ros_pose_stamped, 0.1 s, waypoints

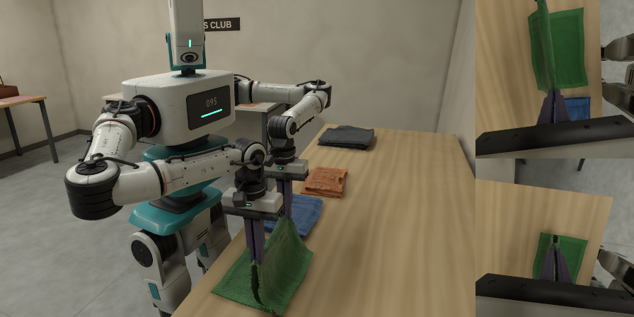R 412 -198 934, 7 1 -100, -99 -14 -7, 4. L 384 17 933, 7 1 -100, -99 -14 -7, 5. Base. Camera 740 -756 1436, -52 77 -36, 84 55 -3
right_pose: {position: {x: 0.4120, y: -0.1981, z: 0.9341}, orientation: {x: -0.754, y: 0.656, z: -0.022, w: 0.027}}
right_gripper: {position: 0.0042}
left_pose: {position: {x: 0.3839, y: 0.0165, z: 0.9330}, orientation: {x: -0.755, y: 0.655, z: -0.022, w: 0.024}}
left_gripper: {position: 0.0049}
base: {forward: 0.0000, left: 0.0000, turn_left: 0.000}

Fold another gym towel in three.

right_pose: {position: {x: 0.3956, y: -0.1985, z: 0.9211}, orientation: {x: -0.752, y: 0.659, z: -0.001, w: 0.001}}
right_gripper: {position: 0.0000}
left_pose: {position: {x: 0.3674, y: 0.0161, z: 0.9200}, orientation: {x: -0.754, y: 0.655, z: -0.027, w: 0.031}}
left_gripper: {position: 0.0041}
base: {forward: 0.0000, left: 0.0001, turn_left: 0.000}
